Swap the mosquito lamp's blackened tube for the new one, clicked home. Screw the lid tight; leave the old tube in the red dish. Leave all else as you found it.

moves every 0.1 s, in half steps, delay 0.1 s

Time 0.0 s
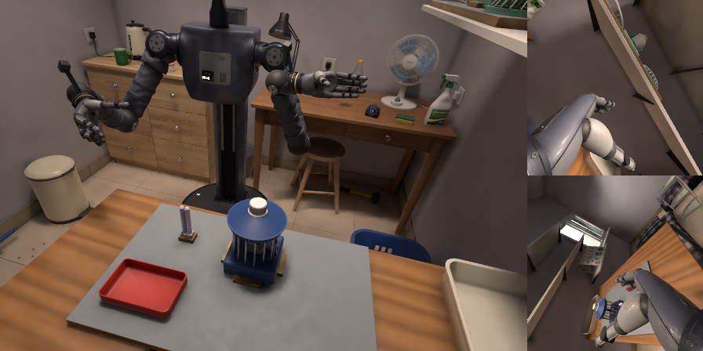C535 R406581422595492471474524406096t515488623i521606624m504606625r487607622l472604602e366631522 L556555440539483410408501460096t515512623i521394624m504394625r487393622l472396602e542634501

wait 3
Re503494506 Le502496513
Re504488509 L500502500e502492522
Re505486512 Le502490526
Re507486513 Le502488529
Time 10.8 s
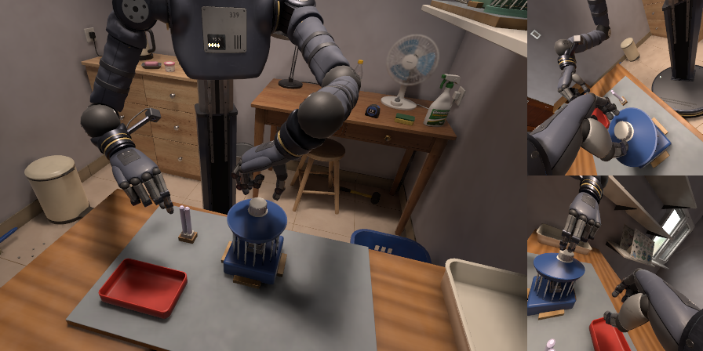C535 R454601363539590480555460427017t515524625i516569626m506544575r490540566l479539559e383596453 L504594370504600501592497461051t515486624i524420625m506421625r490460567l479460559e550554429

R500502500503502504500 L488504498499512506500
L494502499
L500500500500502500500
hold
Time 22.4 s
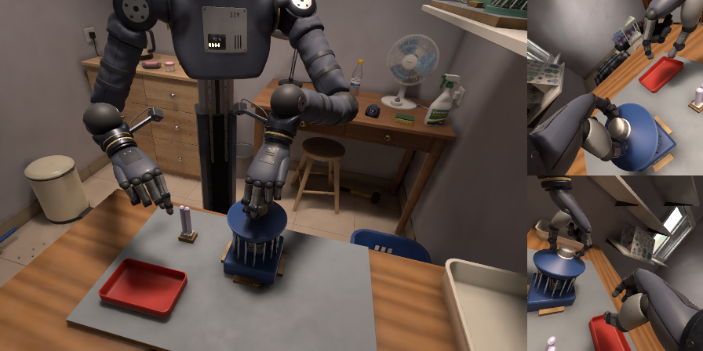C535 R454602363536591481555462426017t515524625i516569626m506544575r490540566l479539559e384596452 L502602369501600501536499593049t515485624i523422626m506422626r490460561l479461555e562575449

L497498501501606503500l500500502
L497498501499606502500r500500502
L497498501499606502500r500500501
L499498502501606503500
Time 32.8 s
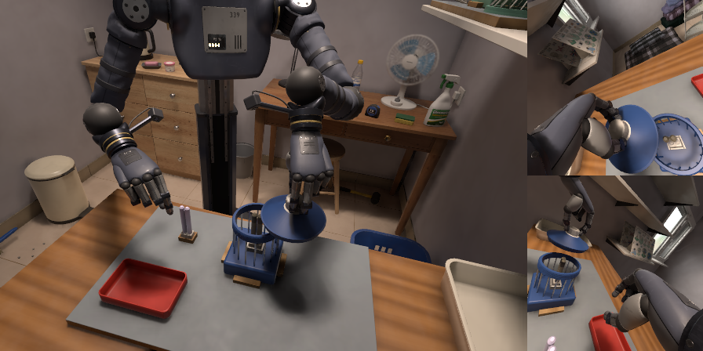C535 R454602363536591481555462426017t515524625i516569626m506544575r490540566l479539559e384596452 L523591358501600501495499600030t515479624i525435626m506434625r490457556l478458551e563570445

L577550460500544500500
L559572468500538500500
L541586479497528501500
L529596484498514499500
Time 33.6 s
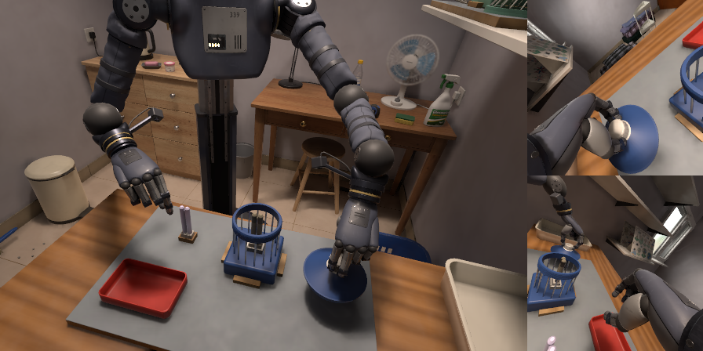C535 R454602363536591481555462426017t515524625i516569626m506544575r490540566l479539559e384596452 L545622346499600501533500594030t515479624i524435626m506434625r490457556l478458551e565571447

L500552500
L500536500
L500522500
L500510500
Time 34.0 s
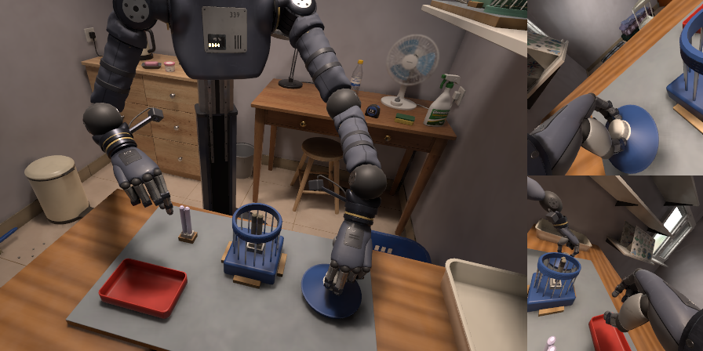C535 R454602363536591481555462426017t515524625i516569626m506544575r490540566l479539559e384596452 L546634346500600500533500594030t515479624i524435626m506434625r490457556l478458551e560573446

hold
hold
R513498501503502506500 Lt502485497i498508498m500506498
R529498502508504511500 Lt501495499i499503499m500502499
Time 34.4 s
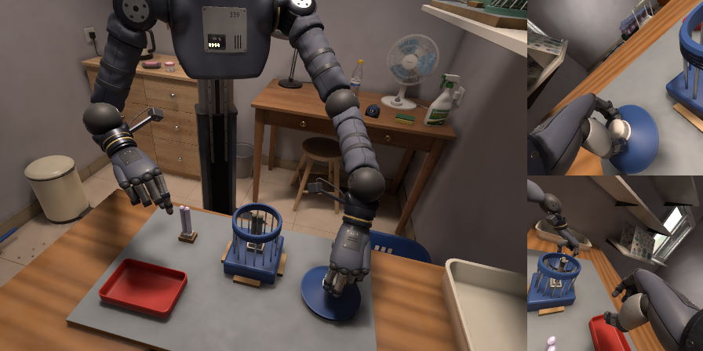C535 R454602363536591481555463425017t515524625i516569626m506544575r490540566l479539559e384596452 L546635346500600500533500595030t515479624i524435626m506434625r490457556l478458551e560574446

R546496503512506516500 L502500501t500501500i500499500m500499500
R559494505514510519500 L502494501t500502500i500498500m500498500
R563492505515516518500 L502470501t500503500i500497500m500497500
R563494505515520518500 L499442502498502499500t500504500i500496500m500496500
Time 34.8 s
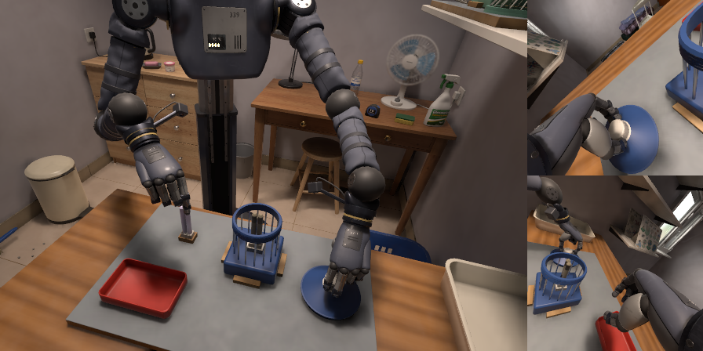C535 R465601364523597488554477419017t515524625i516569626m506544575r490540566l479539559e393598445 L546634346500600501533500595035t515482624i524433626m506432626r490457556l478458551e560574446

R561496506514524517500 L491432516495512504500t500506500i500489500m500491500r500502504l501502502e539490520
R556496506511526513500e569496465 L482436533491524511500t500503500r500501504l501503503
R553498507510528510500e553490463 L478448547487536516500t501500500r500502507l500502505
R550500505509528509500e545484461 L473460556485544519500l500501503
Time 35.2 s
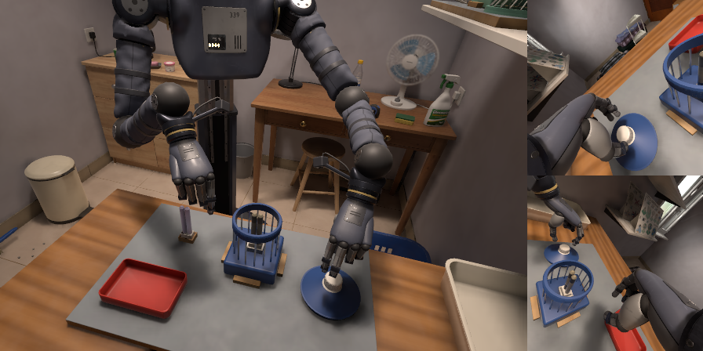C535 R477601366511599495539491409017t515524625i516569626m506544575r490540566l479539559e410598436 L543620351495600495544506590048t515486624i524423626m506423626r490459559l479461554e568572451

R547502506507528508500e543482464 L470468559484548521500t500498500r500500504l500500502
R547502506505530507500e543482467 L470468559484548521500t500499500r500500502l501500502
R545504505504530505500e544482470 L470468559484548521500r500500502
R541504504504530505500e542480473 L468468558484548521500
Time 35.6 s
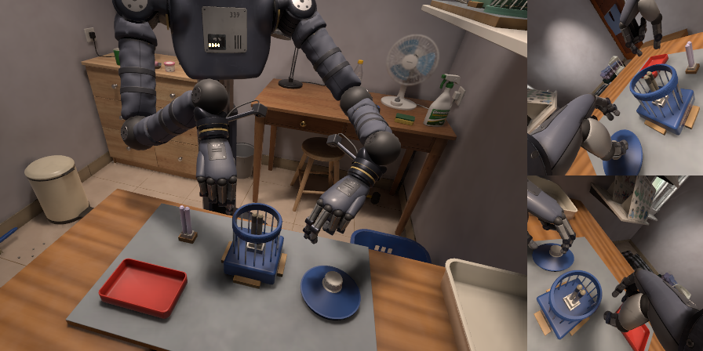C535 R487601367504600498518497402017t515524625i516569626m506544575r490540566l479539559e420595428 L536613363478597488570525567048t515484624i524422626m506422626r490459564l479461557e574575460

R538506505504530505500e543480476 L466474552484548521500r500500501l500500502
R537506504503532504500e549484486 L467486543484546521500r500500501
R535506503501532503500e553488495 L464508524485542519500
R535504503500530500500e545484493 L465526506487538516500
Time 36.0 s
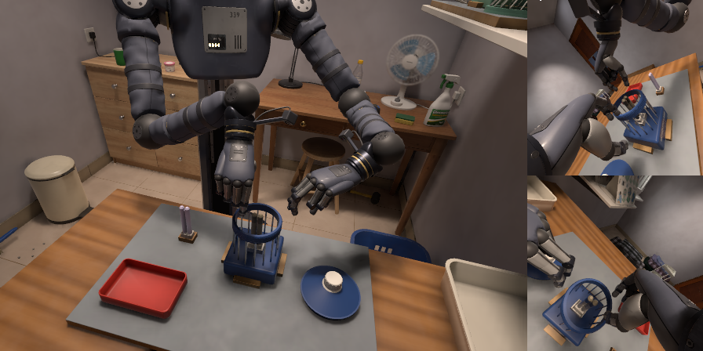C535 R496602368500600500494500400017t515524625i516569626m506544575r490540566l479539559e430591424 L528608373460590487583542536048t515484624i524422626m506422626r490459566l479461559e574578464

R529504502500526500500e533480486 L474528497491526511500
R521504503502522501500e524480481 L484524496497512505500
R516504504502516501500e516484484 L493522501499504502500
R512500502500510500500e510490490 L499520502
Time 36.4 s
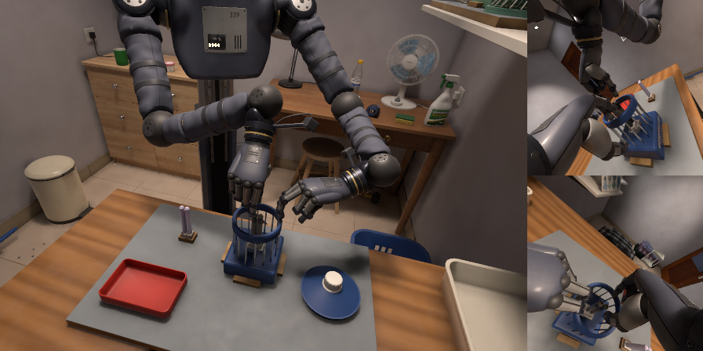C535 R502603369500600500475500403017t515524625i516569626m506544575r490540566l479539559e438587421 L523614373451587489585550519048t515484624i524422626m506422626r490459566l479461559e567579458

Re505494496 L501516503i499501499
R500500500500502500500 Lm501502500
L498512499
Lm501504500
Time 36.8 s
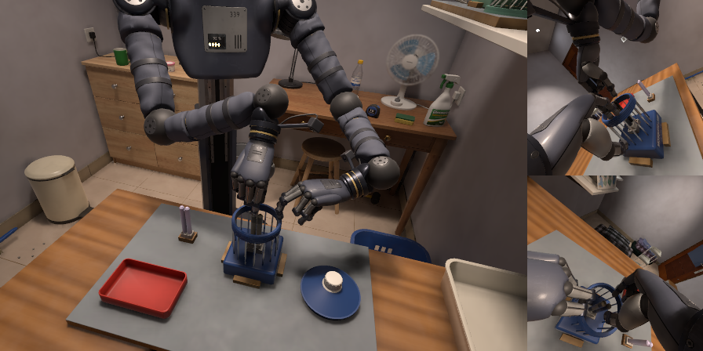C535 R503603369500600500471500404017t515524625i516569626m506544575r490540566l479539559e440585420 L523615373450586488584551518049t515484624i524421625m506419625r490459566l479461559e566579458

hold
R501500498 Li500503500m500504500
R501508498t500507500i500494500e494500494 Lm500505500
R499522497500498500500e483498489
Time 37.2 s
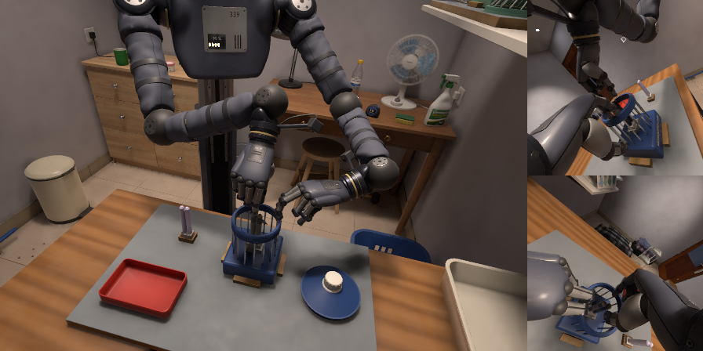C535 R503603369500600500472500404017t515524625i516569626m506544575r490540566l479539559e440585420 L523615373450586488584551518049t515484624i524421625m507420625r490459566l479461559e566579457

R497528496t500506500i500494500e482498490 Lm500506500
R499528497t499505500i500494500e489502499
R501526498t499505500i500494500 Li500503501
R501524498t500505500i501494500
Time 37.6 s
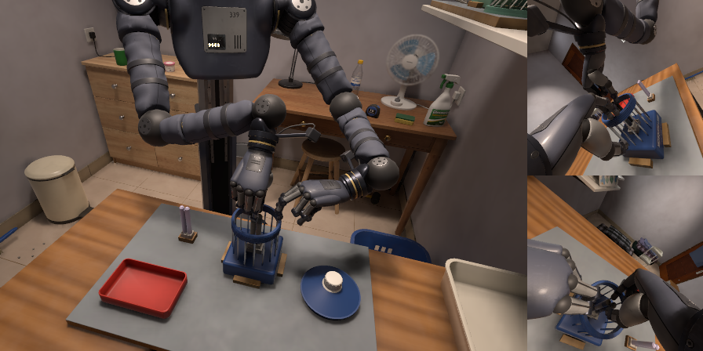C535 R502609369500600500472500404007t515531625i516562626m506544575r490540566l479539559e437585418 L522615373450586488584551518048t515484624i524422625m507421625r490459566l479461559e566579457

R501518498t500506500i501493500 Lm499506500
Rt500506500i501493500
R500502500t500502499i500496499
Rt501512495i502486494m500500498r500500498l500500499 Li500503499m500506499
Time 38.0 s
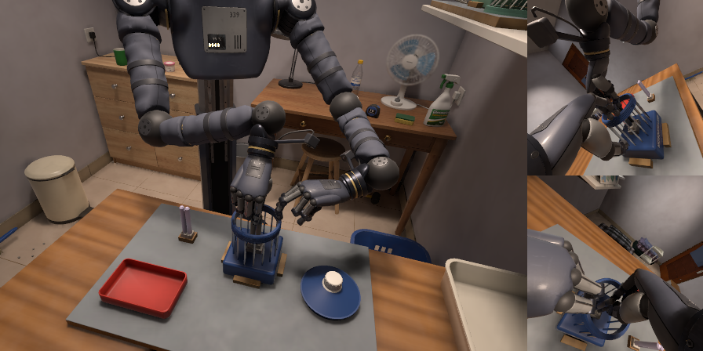C535 R502612369500600500472500404000t515536625i516557627m506544575r490540566l479539559e436586419 L522615373450586488584551518048t515484624i524422626m506421626r490459566l479461559e566579457

Rt503524490i505475488m500500497r500500497l500500497 Lm500507499
Rt504531485i507469482m500500497
Rt503527488i505472486m500500497r500500497 Li499503500m500507499
Rt502518493i504480491m500500497r500500497l501501498
Rt501513495i502485494m500500497l501501498 Lm500507498
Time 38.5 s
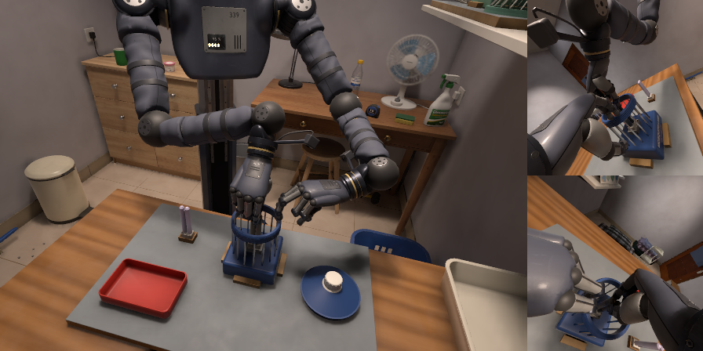C535 R502612369500600500472500404000t515538624i516555626m506544571r490540563l479539557e436587419 L522615373450586488584551518048t515484624i524422625m506422626r490459566l479461559e566579457

Ri503485494m500500497r500500497l501501498
Rm500500497l500500498
R502498501m500500497r500501497l500500498
R503492499t501514495i502482493m500500497l500500498
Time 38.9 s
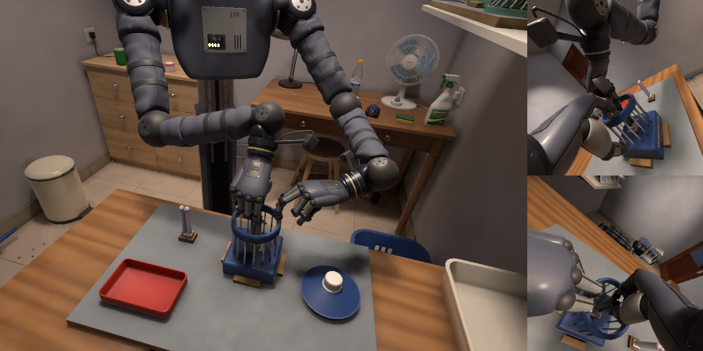C535 R502612369500600500472500404000t515538624i517556626m506544568r490540560l479540554e436586419 L522615373450586488584551518048t515484624i523422625m506421625r490459566l479461559e566579457

R503488499t501517494i502479491m500500497r500501498l500501498 L504512502m499507499
R503486499t502520492i504476489 L504514502i500502500
R502482501t503523490i505474487m500501498r499501499
R502480501t502526488i504471485r499501499l500501499
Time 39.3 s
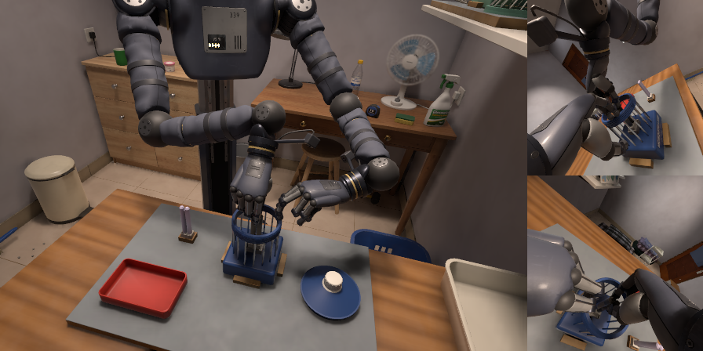C535 R502612369500600500472500404000t517538624i518556626m506544564r490541557l479541552e436586419 L522615373450586488584551518047t515484624i523423625m506422625r490459566l479461559e566579457

R498484499t502524489i505474486 L504514502i501503499
R499492497t501516494i503482492m500501499r500501499 L504516502
R501496498t501513496i503485494 Lm500508498
Rr500502499
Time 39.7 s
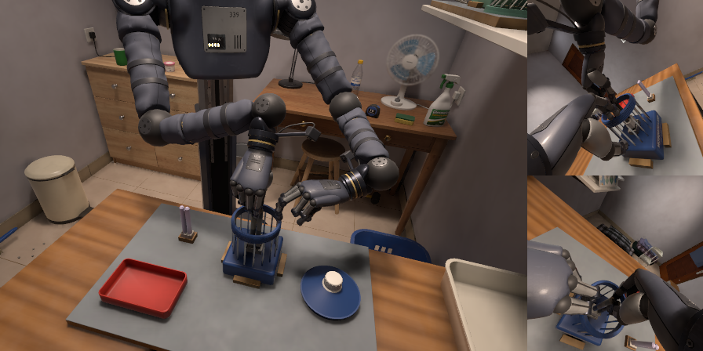C535 R502608369500600500473500404000t515538624i516555626m506545563r490542556l478542551e437585418 L522615373450586488584551518048t515484624i524422625m506421625r490459566l479461559e566579457

Lm500508499
Li500503500
R501500498 Lm500509499
Li500503501
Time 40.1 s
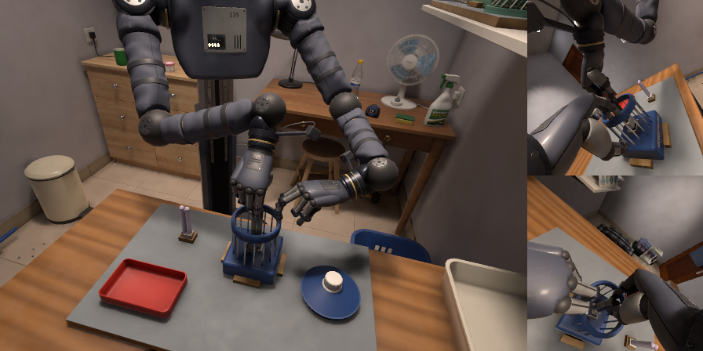C535 R502608369500600500472500404000t515538624i518555626m506546562r490543556l478542551e437585418 L522615373450586488584552518048t515484624i524422625m506421625r490459566l479461559e566579457

Lm500509499
R502502496
hold
R501500498 Lm500509499
hold
Lm500510499
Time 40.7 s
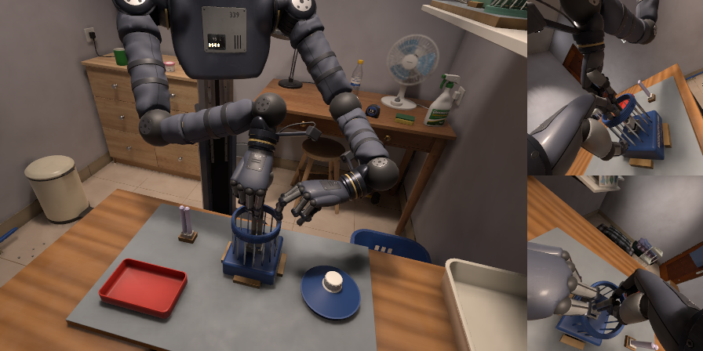C535 R502608368500600500472500404000t515538624i518555626m506546562r490544556l478542551e437585418 L522615373450586488584552518048t515484624i524422626m506421625r490459566l479461559e566579457

R501498498500498500500t502512496i501486495
R501480498500490500500t502510497i500488496
R501456498500480500500t502508497i500490496 L504514502
R501436498500468500500t502507498i501491497 Lm500510498
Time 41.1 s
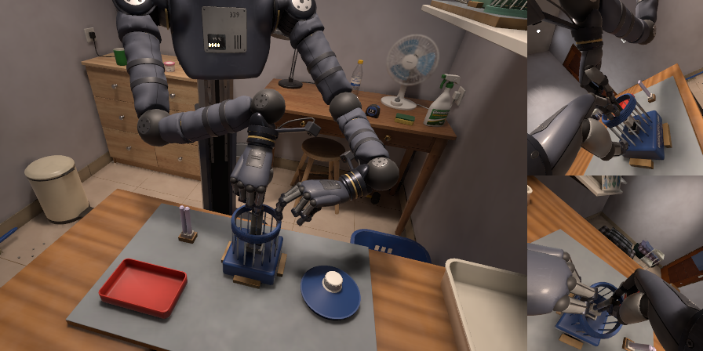C535 R502604368500600500478500403000t515537624i516556626m506546562r490544556l478542551e436585418 L522615373450586488584552518047t515484624i524422626m506422626r490459566l479461559e566579457

R499422497500462500500t502507498i501492497m500499501r500499501l500500501 Li499502499
R495422497500458500500t501507498m500499502e470468458 L504512502
R486432492501460498500i501493498l501499501e451458448
R454454479496478491500m500500502r500500501l501499501e415464455 L505510503
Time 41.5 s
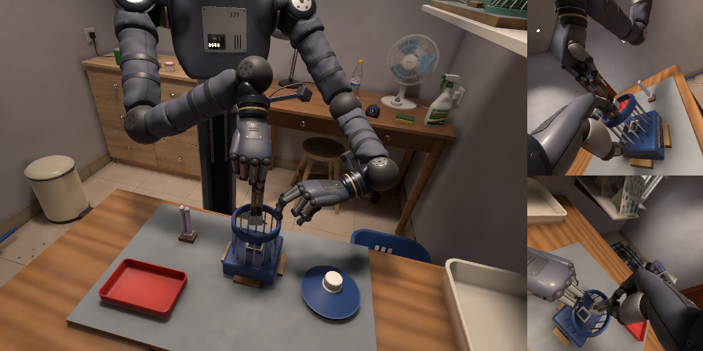C535 R501588368500600499507499400000t515537625i516555626m506545564r490543557l478542551e432580411 L522615373450586488584551518047t515484624i523423625m507422626r490459566l479461559e566579457

R422474471492498482500t501508497i501491497m500500501e393490482
R407492467491506479500t502509497i502490496e389512511
R405504466491508479500t501505499i501493498e392520530
R409518466490510481500i501494498e398524544 L505510503i500501501m500509498
